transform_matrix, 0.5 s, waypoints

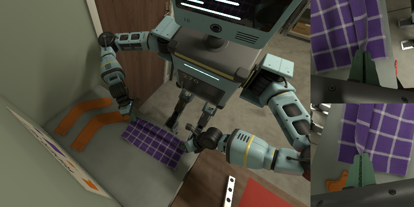R 399 -225 848, 3 43 -90, 82 50 27, 2. L 368 94 847, 10 -41 -91, -90 36 -26, 2. Base. Camera 694 129 1617, -48 -34 -81, -59 81 2
right matrix: -0.567 0.823 0.034 0.399 0.753 0.501 0.427 -0.225 0.334 0.267 -0.904 0.848; gripper: 0.002
left matrix: -0.429 -0.898 0.099 0.368 -0.839 0.355 -0.411 0.094 0.334 -0.260 -0.906 0.847; gripper: 0.002
base: 0.000 0.000 0.000

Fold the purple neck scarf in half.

right matrix: -0.602 0.796 -0.057 0.378 0.771 0.599 0.216 -0.222 0.206 0.086 -0.975 0.823; gripper: 0.030
left matrix: -0.455 -0.890 -0.021 0.349 -0.867 0.449 -0.214 0.086 0.200 -0.079 -0.977 0.827; gripper: 0.030
